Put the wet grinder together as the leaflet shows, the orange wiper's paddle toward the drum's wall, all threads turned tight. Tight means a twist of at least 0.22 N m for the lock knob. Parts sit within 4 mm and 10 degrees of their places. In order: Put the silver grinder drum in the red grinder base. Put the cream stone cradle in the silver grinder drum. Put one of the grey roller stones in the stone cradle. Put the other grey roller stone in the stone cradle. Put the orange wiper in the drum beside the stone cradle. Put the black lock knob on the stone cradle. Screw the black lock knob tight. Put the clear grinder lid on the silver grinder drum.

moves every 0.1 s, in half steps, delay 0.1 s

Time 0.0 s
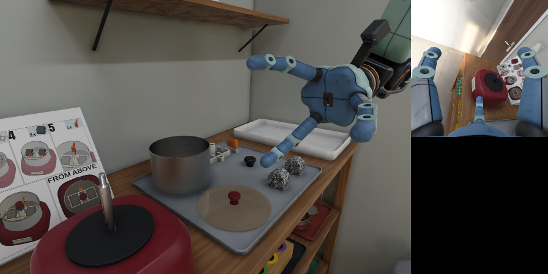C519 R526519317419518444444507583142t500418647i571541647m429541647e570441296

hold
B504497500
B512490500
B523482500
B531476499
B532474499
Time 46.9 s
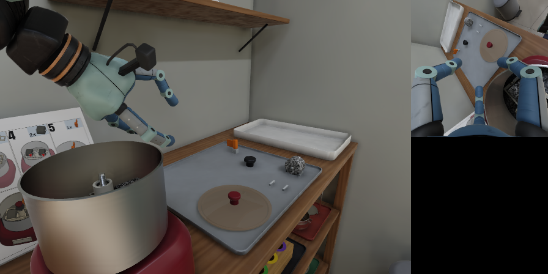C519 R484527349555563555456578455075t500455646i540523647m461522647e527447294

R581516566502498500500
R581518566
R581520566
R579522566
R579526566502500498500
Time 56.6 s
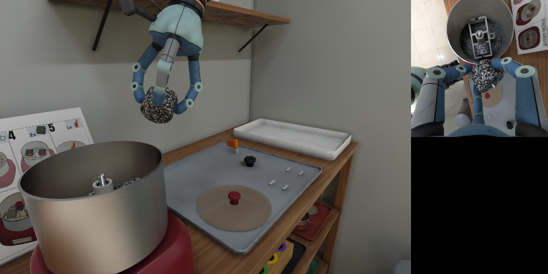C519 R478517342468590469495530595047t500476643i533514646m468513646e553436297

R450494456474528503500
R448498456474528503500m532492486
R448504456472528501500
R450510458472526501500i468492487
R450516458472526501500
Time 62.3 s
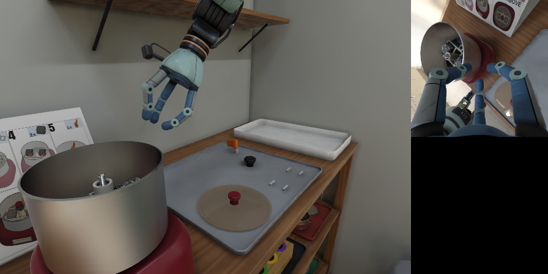C519 R478531369453584472552552568033t500475647i522512646m479512647e547445316

R548522596520500493500
R548522594520502495500
R548524594522502495500
R548524594522500493500
R548526592520500493500
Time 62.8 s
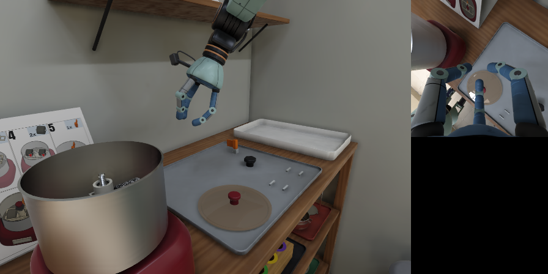C519 R492537395457590488554536576033t500475647i522512646m479512647e548451327

R548528594520500493500
R548528594520500493500
R546530592520500493500
R548532592520500493500
R546532590520500493500
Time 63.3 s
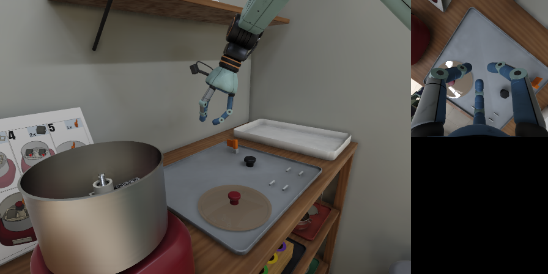C519 R505545421463593504556519581033t500475647i522512646m479512647e550460339

R546534590520500493500
R546536592520500493500
R546538590520500493500
R546542590522502493500
R544546588522502493500
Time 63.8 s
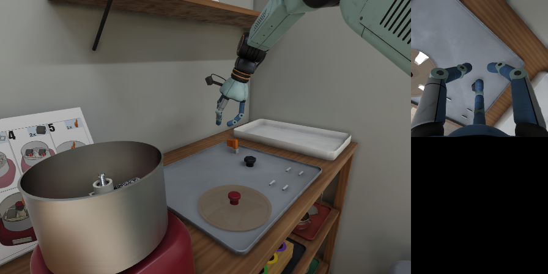C519 R519555446469593519556501583033t500475647i522512646m479512647e554474352

R544548586520500493500
R542554582520500493500
R540560576520500493500
R527558557516500493500
R514550533512500495500
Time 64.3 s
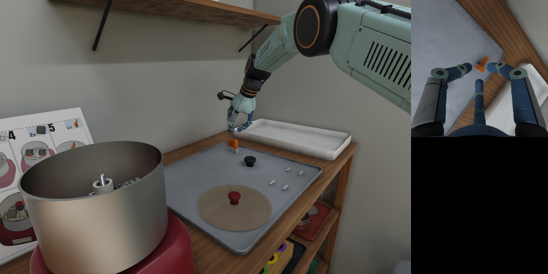C519 R531569468475590535555484582033t500475647i522512646m479512647e557492362

R505530514508500498500
hold
hold
hold
hold
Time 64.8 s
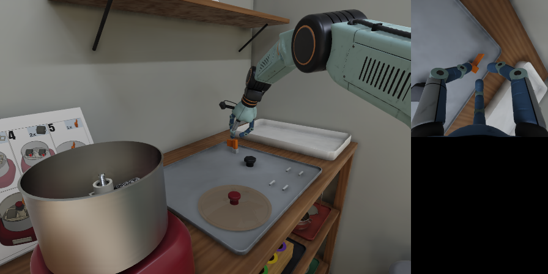C519 R532574471477589539555479581033t500475647i522512646m479512647e557494363

R500518500
R502534500500502498500
R502538500
R500532500500500498500
R500520500
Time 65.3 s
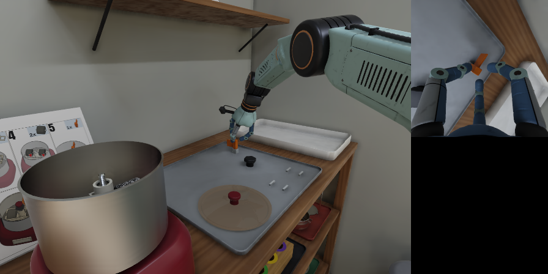C519 R532581471478589539555479581033t500475647i522512646m479512647e557497364

hold
hold
Rt500505500i496498500m505497500
hold
Rt500505500m505497500
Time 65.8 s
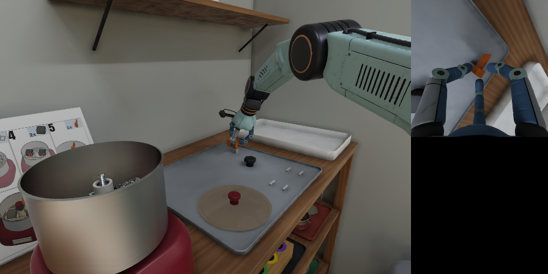C519 R532582471478589539555478581027t500479647i519511646m482510647e557498364

Rt500505500i496498500m505497500
Rt500505500i496498500m505497500
Rt500505500m505497500
Rt500501500i499500500m502499499
Rt500504498i495497498m506497497
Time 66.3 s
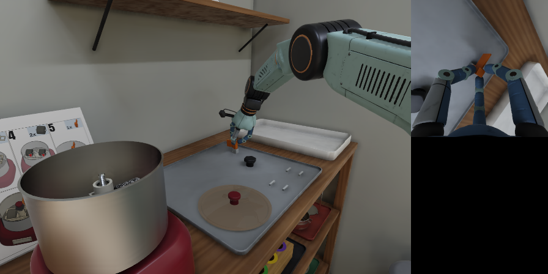C519 R532582471478589539555478581019t500484647i517510647m486508648e557498364

Rt500507496i491495495m510494494
Rt500509495i489493494m512493493
Rt500508496
Ri490494495
hold
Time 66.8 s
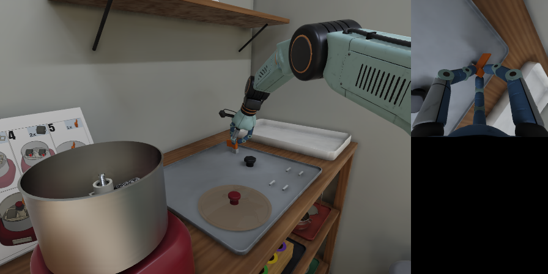C519 R532582471478589539555478581016t500485646i516509646m487508647e557498364

Ri489495495
hold
R500496500
R500476500
R500454498
R493438488
R487432473
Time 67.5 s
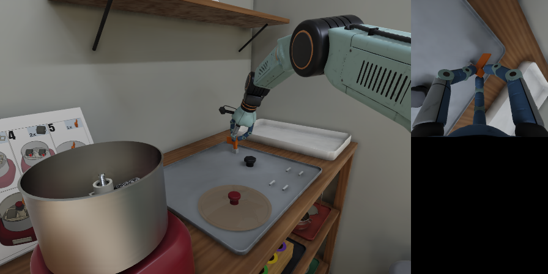C519 R532576470478589539555478581016t500485646i516509646m487508647e557492362

R474428451500500502500
R463432432
R456436420
R452444416500500500500
R452448416
